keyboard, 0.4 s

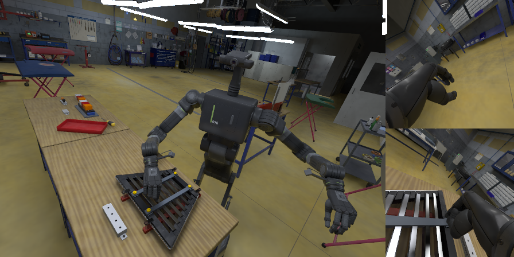R -64 634 575, 10 95 -28, 30 -30 -91, 0, tips 21 44 80, 17 47 124, 6 43 74, -10 40 67, -22 39 60. L 616 545 453, -8 93 -36, 19 37 91, 23, tips 16 -28 125, 24 -65 126, 6 -65 125, -10 -40 66, -22 -39 60. Base. Camera 1587, 7 43 90, 99 -15 0

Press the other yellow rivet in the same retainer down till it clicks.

R> a20 f12 s19 i2 e3 j1 L> x1
